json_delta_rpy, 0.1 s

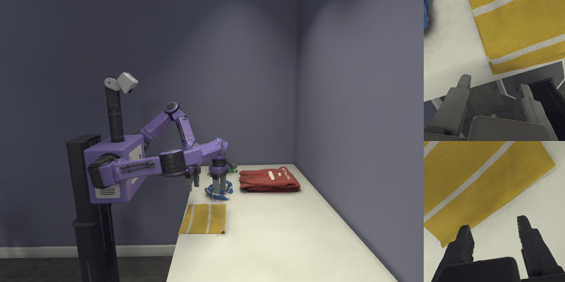R 526 -1 941, -1 -1 -100, 50 86 -1, 53. L 383 118 910, 0 0 -100, -50 -86 0, 55. Base. Camera 528 -1280 1456, -2 98 -21, 100 2 -3

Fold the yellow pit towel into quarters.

{"right": {"position": {"x": 3.1, "y": 15.6, "z": -12.4}, "rotation": {"roll": 0.1, "pitch": 0.4, "yaw": 3.5}}, "left": {"position": {"x": -2.0, "y": -1.3, "z": -7.0}, "rotation": {"roll": 0.0, "pitch": 0.0, "yaw": 4.0}}}
